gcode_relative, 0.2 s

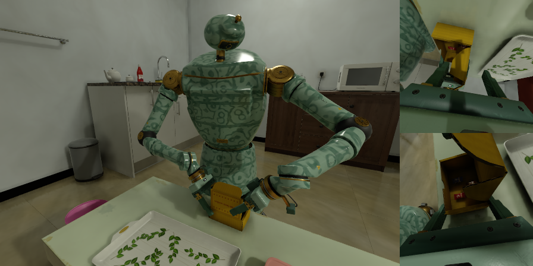R 442 43 33, 14 64 -76, 98 -22 0, 88. L 506 140 104, -18 -68 -71, 97 -26 0, 76. Base. Camera 1045 196 495, -91 -33 -26, -34 94 -1

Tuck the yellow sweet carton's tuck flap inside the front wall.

T1 G91 G1 X0.0 Y0.0 Z0.0 A0.0 B0.0 C0.0 S83.3
T2 G91 G1 X-17.5 Y-5.5 Z2.4 A1.4 B1.5 C1.5 S75.8
